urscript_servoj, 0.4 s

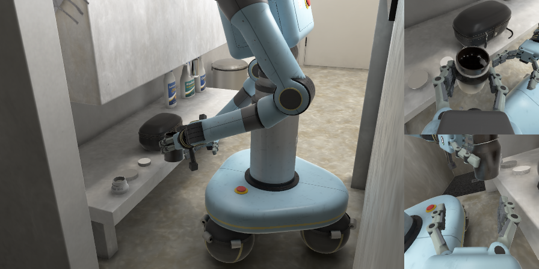R joints 14 -4 43 80 -84 54, 278 28 8, -7 99 -12, 97 4 -23, 101. L joints -23 1 106 68 -33 -89, 332 130 78, 68 -51 -53, -63 -78 -6, 68. Torso joints 151. Camera -270 1203 657, 38 -83 -40, -92 -40 -3
servoj([0.2427, -0.0702, 0.7464, 1.3921, -1.4698, 0.9507]) # right
rq_move(7) # right
servoj([-0.4075, 0.0167, 1.8465, 1.1850, -0.5771, -1.5471]) # left
rq_move(89) # left
set_torso([0.151])

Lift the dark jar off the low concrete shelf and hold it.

servoj([-0.3078, 0.0033, 1.3996, 1.9423, -0.8579, -1.8750]) # left
rq_move(122) # left
